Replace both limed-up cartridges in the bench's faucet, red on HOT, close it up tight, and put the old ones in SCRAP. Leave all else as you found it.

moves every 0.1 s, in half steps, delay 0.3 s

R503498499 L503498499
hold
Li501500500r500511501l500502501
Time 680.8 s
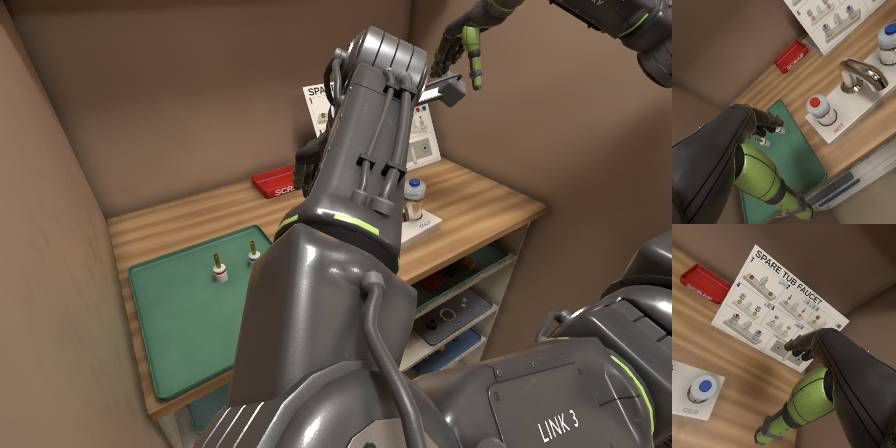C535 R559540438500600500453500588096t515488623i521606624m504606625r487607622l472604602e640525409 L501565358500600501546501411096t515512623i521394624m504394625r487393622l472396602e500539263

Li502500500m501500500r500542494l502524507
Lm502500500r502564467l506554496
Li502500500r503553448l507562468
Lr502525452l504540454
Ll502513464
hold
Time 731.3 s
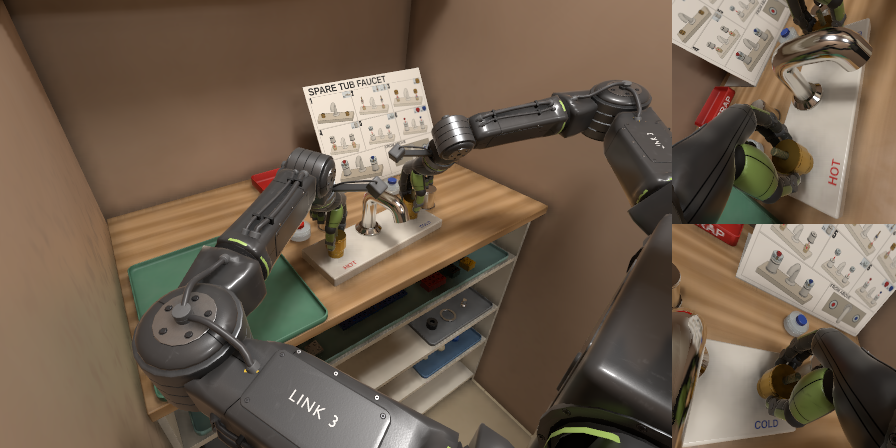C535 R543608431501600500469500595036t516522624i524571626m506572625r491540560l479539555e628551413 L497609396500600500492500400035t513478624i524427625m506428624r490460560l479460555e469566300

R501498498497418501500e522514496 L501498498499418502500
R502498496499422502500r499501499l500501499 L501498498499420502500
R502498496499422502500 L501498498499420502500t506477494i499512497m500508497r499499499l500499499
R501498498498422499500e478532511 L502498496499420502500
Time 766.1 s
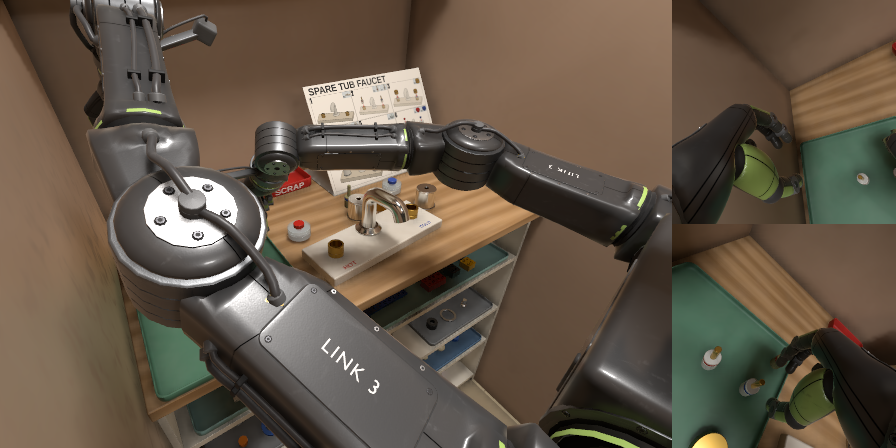C535 R458600393501600500437501578040t515519624i524575625m506574625r490540566l479539559e552556380 L426554376500600500577500436040t515481625i524426625m507425625r490459565l479461559e477536298

R503498499
hold
hold
hold
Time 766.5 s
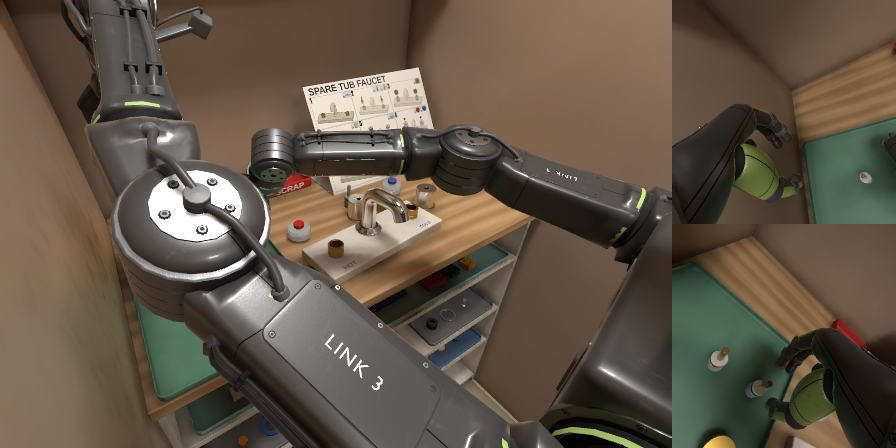C535 R457601392500600500437500578040t515519624i524575625m506574625r490540566l479539559e550557378 L425553375500600500577500436040t515481625i524426625m507425625r490459565l479461559e477535298

R506496501 L506498501
R507498504 L508498502
hold
R504498500
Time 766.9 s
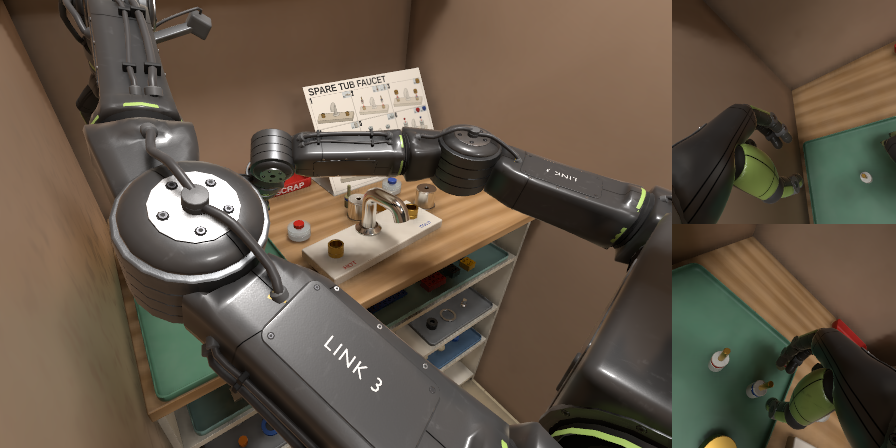C535 R457602392500600500437500578040t515519624i524575625m506574625r490540566l479539559e550557378 L425553375500600500577500436040t515481625i524426625m507425625r490459565l479461559e477535298

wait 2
R500514496
R496534494
R498550495e490542497
R502556496
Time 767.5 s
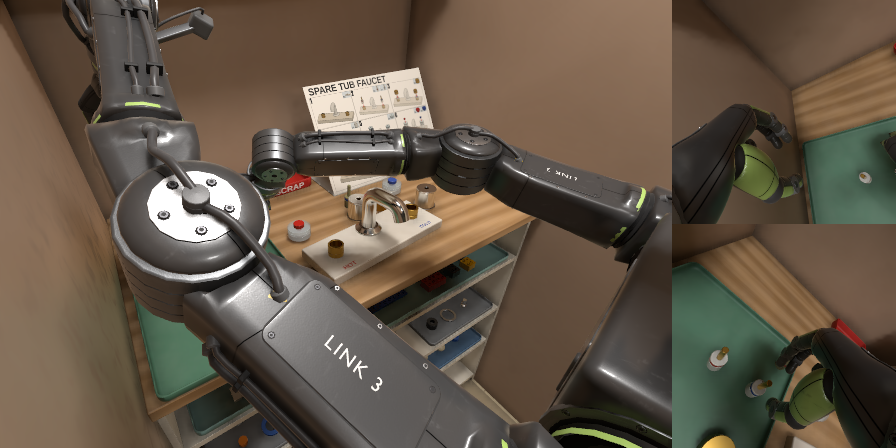C535 R457602392500600500437500578040t515519624i524575625m506574625r490540566l479539559e550557378 L426553375500600500577500436040t515481625i524426625m507425625r490459565l479461559e477535298

R503548499
R504532500
R505514498
hold
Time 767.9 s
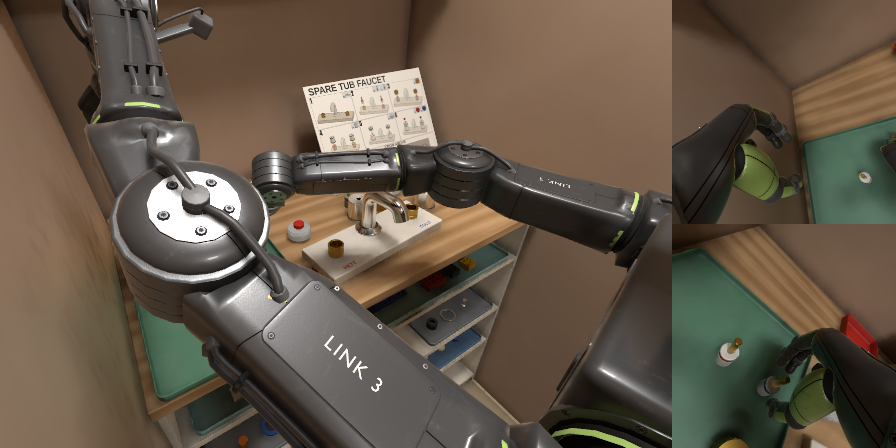C535 R456612391500600500437500578040t515519624i524575625m506574625r490540566l479539559e549564378 L426553375500600500577500436040t515481625i524426625m507425625r490459565l479461559e477535298

hold
hold
Rt500511500i500489500m500489500
hold
